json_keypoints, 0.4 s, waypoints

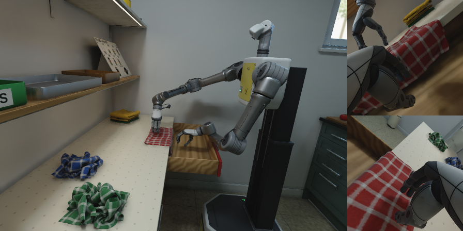R 659 -108 843, 2 3 -100, -4 100 3, 41, tips 14 22 134, 25 79 135, 6 80 135, -11 80 132. L 471 -128 754, 39 -7 -92, -90 16 -40, 38, tips 14 -24 134, 25 -78 136, 7 -78 135, -12 -78 131. Base. Camera 518 1193 1313, 2 -96 -26, -100 -4 7
{"right": {"points": [655.8, -111.9, 962.5, 659.6, -138.5, 841.6, 657.4, -77.5, 843.5], "thumb": [14.0, 22.4, 133.8], "index": [24.9, 79.3, 135.3], "middle": [6.3, 80.0, 135.3], "ring": [-11.3, 80.4, 131.6]}, "left": {"points": [424.0, -120.2, 864.5, 445.3, -123.6, 743.0, 497.3, -132.7, 766.0], "thumb": [14.2, -24.1, 134.2], "index": [25.2, -77.6, 135.7], "middle": [7.0, -78.1, 135.4], "ring": [-11.5, -78.4, 131.4]}, "base": [0.0, 0.0, 0.000]}

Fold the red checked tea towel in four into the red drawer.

{"right": {"points": [649.0, -111.2, 954.8, 651.8, -137.3, 833.8, 649.5, -76.3, 836.0], "thumb": [14.2, 22.1, 133.9], "index": [24.9, 79.4, 135.3], "middle": [6.2, 80.1, 135.3], "ring": [-11.3, 80.4, 131.5]}, "left": {"points": [423.9, -120.4, 864.5, 445.1, -123.8, 742.9, 497.4, -132.9, 766.1], "thumb": [13.7, -23.8, 134.7], "index": [25.2, -77.6, 135.8], "middle": [6.9, -79.0, 135.5], "ring": [-11.5, -78.4, 132.1]}}
